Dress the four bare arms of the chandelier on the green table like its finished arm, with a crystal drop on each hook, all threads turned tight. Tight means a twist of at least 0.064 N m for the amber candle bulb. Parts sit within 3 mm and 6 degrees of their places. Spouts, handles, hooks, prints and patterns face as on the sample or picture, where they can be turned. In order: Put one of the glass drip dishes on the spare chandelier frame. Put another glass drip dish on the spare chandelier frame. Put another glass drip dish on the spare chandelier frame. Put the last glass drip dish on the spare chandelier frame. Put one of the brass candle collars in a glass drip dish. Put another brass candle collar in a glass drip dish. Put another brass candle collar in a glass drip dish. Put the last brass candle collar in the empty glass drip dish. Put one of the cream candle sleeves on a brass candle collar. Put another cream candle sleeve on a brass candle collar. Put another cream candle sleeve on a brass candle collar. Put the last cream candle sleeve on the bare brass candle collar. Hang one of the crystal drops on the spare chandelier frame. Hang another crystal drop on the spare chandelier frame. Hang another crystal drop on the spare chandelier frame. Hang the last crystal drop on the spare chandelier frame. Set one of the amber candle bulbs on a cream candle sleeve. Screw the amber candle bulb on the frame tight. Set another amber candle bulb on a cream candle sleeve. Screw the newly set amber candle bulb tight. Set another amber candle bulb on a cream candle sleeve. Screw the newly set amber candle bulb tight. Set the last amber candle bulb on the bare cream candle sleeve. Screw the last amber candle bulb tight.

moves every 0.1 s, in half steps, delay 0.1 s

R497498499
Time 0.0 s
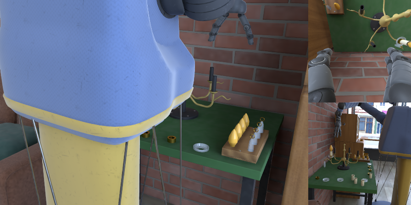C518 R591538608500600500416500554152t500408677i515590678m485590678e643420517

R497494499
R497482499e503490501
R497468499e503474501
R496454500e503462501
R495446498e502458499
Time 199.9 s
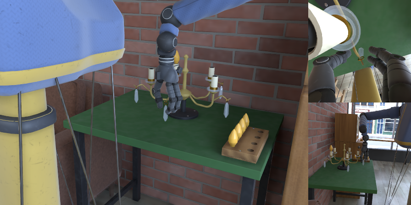C518 R518601552502600503560501420048t500464677i515535678m485534678e608473513

R496452498
R496454498
R496460498
R497470499e507478492
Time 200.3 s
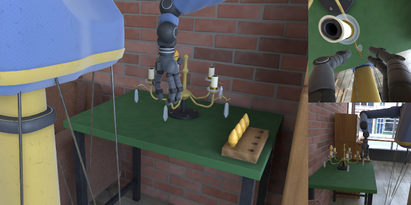C518 R518592551502600503560501420048t500464677i515535678m485534678e608467513

Re504482495
R497494499
hold
hold
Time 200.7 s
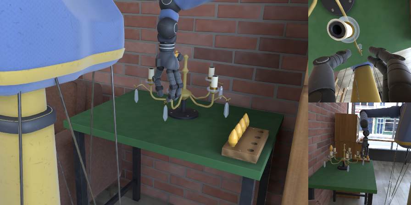C518 R518589551502600503560501420048t500464677i515535678m485534678e608463513

hold
hold
R496496500t500498500i500502500m500502500
R496494500t500496500i500504500m500504500
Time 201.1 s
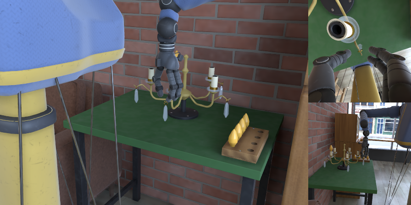C518 R518589551502600503560501420048t500464677i515535678m485534678e608463513

R497484499
R501474497500502500500
R510462490500510500500
R524458477500522500500
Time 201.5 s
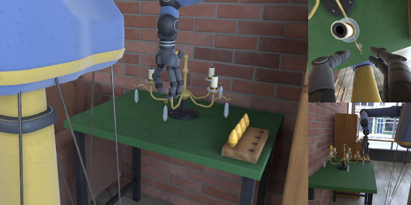C518 R518585551502600503559501419055t500460677i515538678m485538678e609461513

R549462456501538502500
R570470442499552503500
R581478431499564503500e546484354
R584484429498572501500e539488349
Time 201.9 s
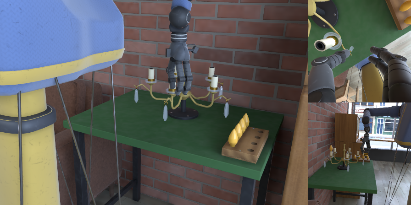C518 R530578541501600503531502405056t500460677i515538678m485538678e616456495

R582492430498576501500e533498339
R582502430498576501500e522508340
R583514432498576501500e513514344
R583522432498578501500e504518344
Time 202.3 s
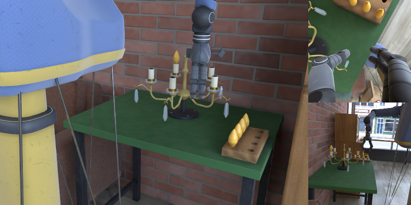C518 R548578526501600502477502403056t500460677i515538678m485538678e623455463

R582530433498578501500e496524351
R579536432497576499500e490526365
R575540437499574498500e484522378
R567542444499572498500e482520395
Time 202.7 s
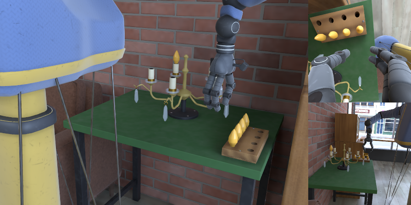C518 R566585512500600501428500431056t500460677i515538678m485538678e622459433

R553540456499564498500e484516424
R537538468499554498500
R518528483500538500500
R503518494500522500500
